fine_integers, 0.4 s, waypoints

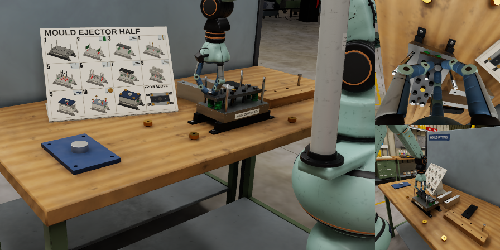R 417 88 1012, 0 0 -100, 98 -19 0, 18, tips 0 -16 146, 16 9 146, -15 9 146. Base. Camera -540 973 1380, 72 -60 -35, -63 -78 4
41749,8774,101231,24201,20013,29,1830,0,-1643,14598,1567,895,14552,-1458,870,14562,0,0,0

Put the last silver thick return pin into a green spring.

41746,8773,101983,24200,20013,30,2470,0,-1981,14597,1738,1005,14606,-1770,1019,14675,1,5,1
